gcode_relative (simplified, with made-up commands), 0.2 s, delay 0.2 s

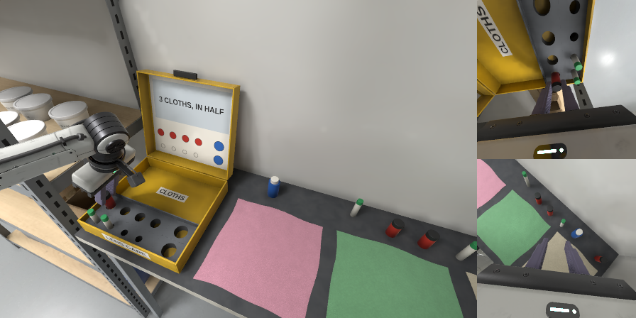R 345 -525 155, 40 12 -91, 28 -96 0, 44. L 532 375 75, 15 43 -89, -94 33 0, 24. Base. Head 3 41. Camera 154 4 550, 75 4 -66, 5 -100 0

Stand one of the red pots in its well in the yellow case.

T2 G91 G1 X-0.3 Y0.1 Z-4.8 A0.0 B0.0 C0.0 S20.4
